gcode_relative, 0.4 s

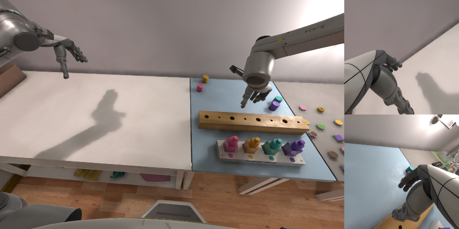R 597 -310 99, 0 0 -100, 56 -83 -1, 56, tips 13 14 134, 25 87 135, 7 86 135, -11 44 72. L 608 440 235, 0 0 -100, -100 0 0, 104, tips 9 10 133, 25 -112 135, 6 -113 135, -11 -113 131. Base. Camera 132 6 539, 64 5 -77, 7 -100 0

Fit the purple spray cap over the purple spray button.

T1 G91 G1 X28.7 Y-87.2 Z-15.6 A0.1 B-0.2 C-19.8 S55.3
T2 G91 G1 X0.0 Y0.1 Z0.0
